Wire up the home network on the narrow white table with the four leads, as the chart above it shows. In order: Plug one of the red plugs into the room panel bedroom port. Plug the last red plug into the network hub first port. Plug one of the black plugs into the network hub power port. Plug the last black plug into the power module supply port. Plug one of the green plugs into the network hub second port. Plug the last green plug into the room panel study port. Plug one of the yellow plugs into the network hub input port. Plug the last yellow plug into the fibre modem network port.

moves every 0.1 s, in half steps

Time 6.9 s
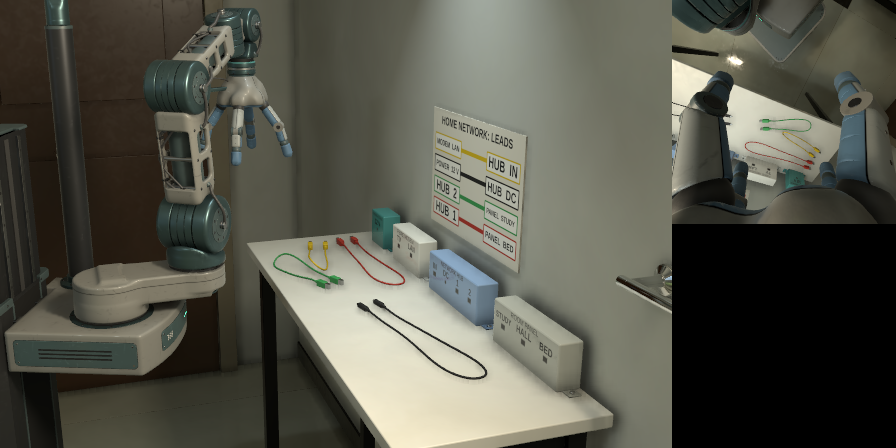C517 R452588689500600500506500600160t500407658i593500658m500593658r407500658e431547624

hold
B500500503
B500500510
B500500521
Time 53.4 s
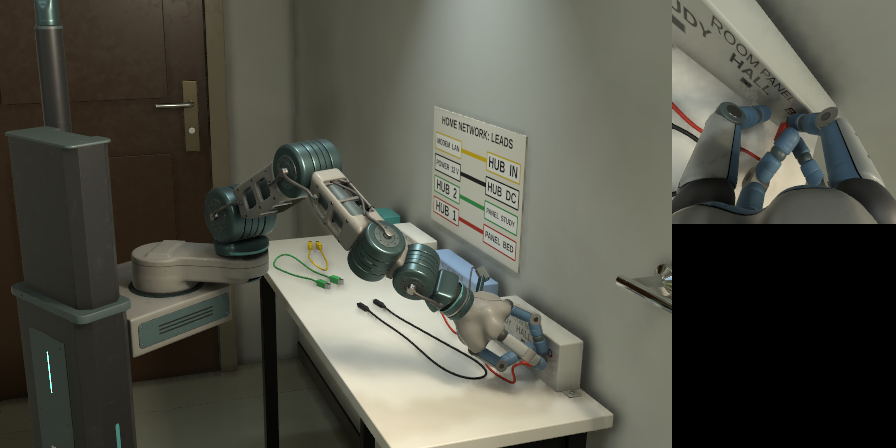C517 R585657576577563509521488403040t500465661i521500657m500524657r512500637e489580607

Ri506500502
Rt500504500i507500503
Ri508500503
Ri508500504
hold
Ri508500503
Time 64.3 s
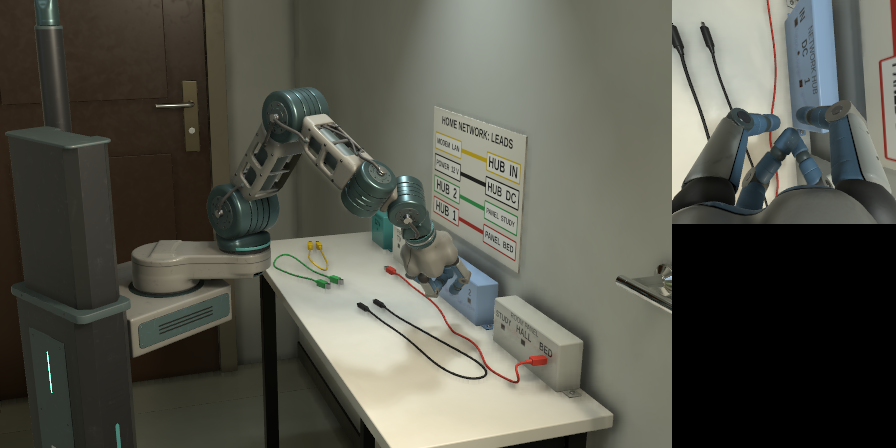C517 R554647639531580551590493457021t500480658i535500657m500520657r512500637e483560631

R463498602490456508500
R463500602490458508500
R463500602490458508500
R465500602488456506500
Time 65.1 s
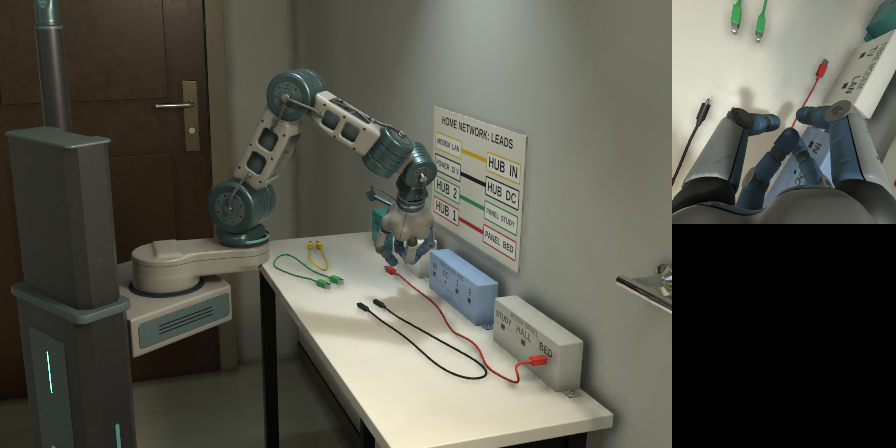C517 R537647683493590543598497521021t500480658i535500657m500520657r512500637e482555659

R461502602488460500500
R465508594490464500500
R467516586492470500500
R471526576494478500500
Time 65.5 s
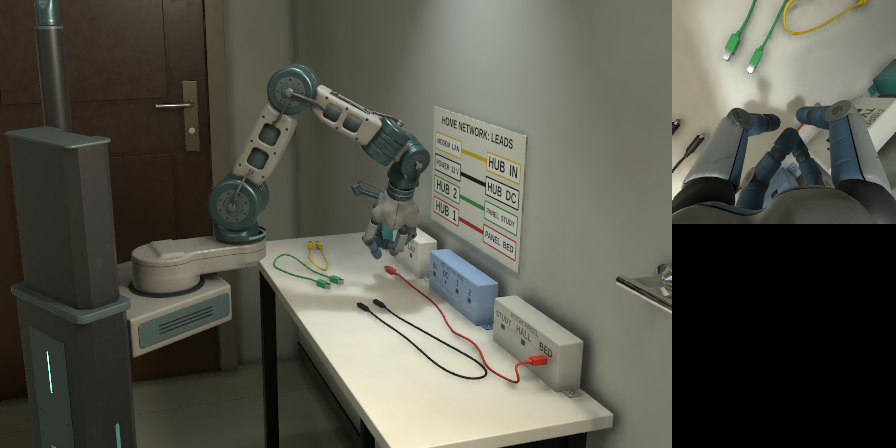C517 R529650703484593534589499545021t500480658i535500657m500520657r512500637e480554673

R475534564496484500500
R483538546496490500500
R488536530498494498500
R494526516500496498500
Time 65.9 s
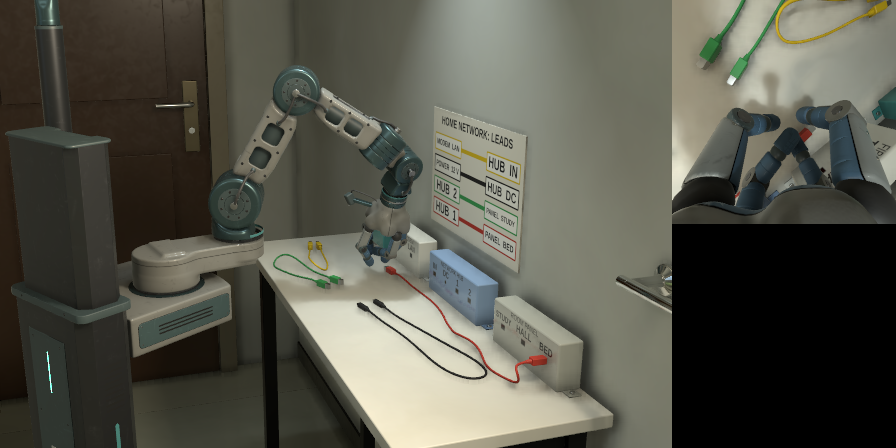C517 R525657712482593531586500552021t500480658i535500657m500520657r512500637e481555680

R498516506
hold
hold
hold
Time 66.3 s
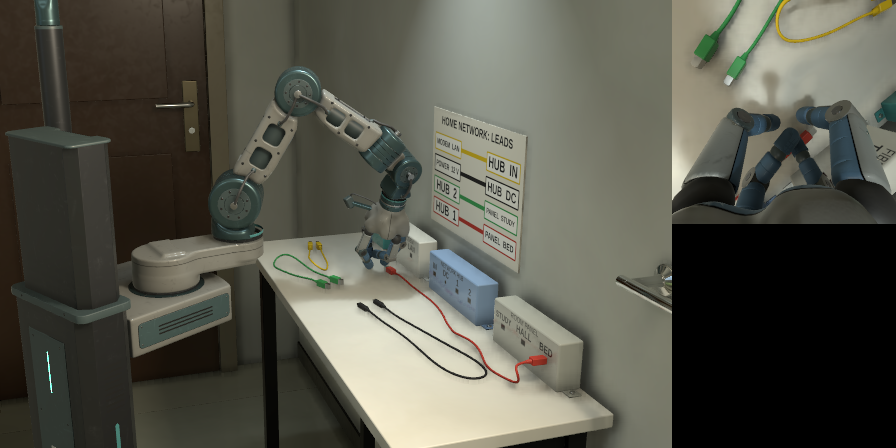C517 R525659712482593531585500552021t500480658i535500657m500520657r512500637e482555681

Rm500511499
Rm500519504
Rm500520504
Rm500522503
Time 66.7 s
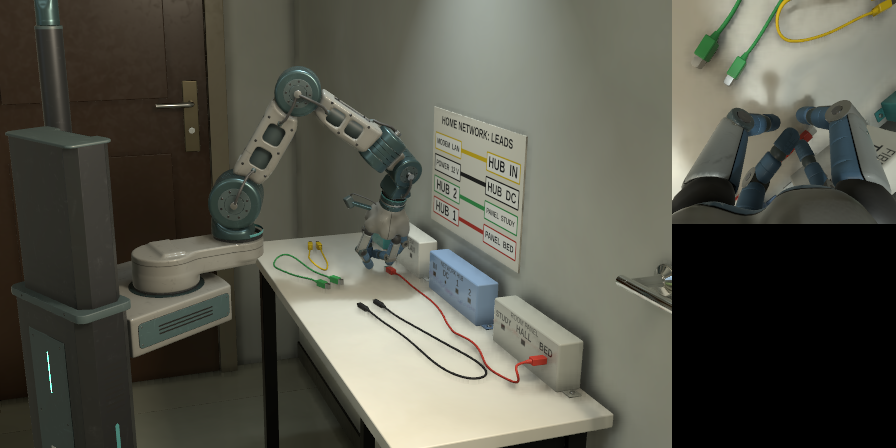C517 R525659712482593531585500552038t500480658i535500657m500538660r512500637e482555681

Rm500519501
Rm500518500
Rm500518498
Rm500518498
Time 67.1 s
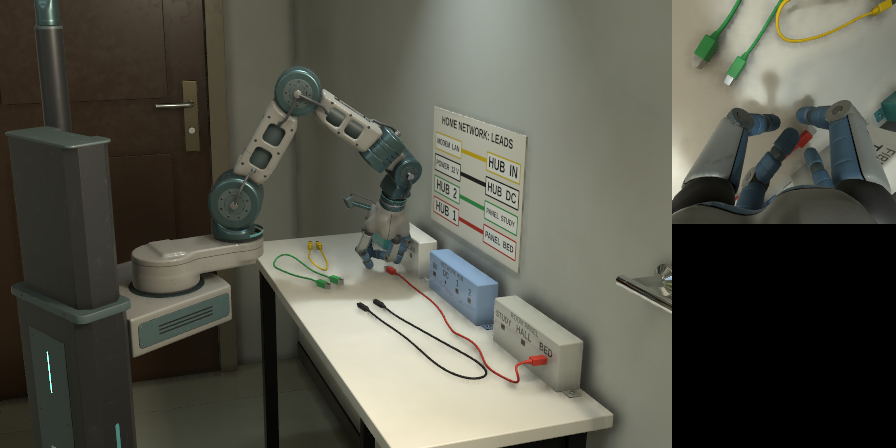C517 R525659712482593531585500552060t500480658i535500657m500559660r512500637e482555681

Rm500516497
hold
Rm500506498
Rm500508498
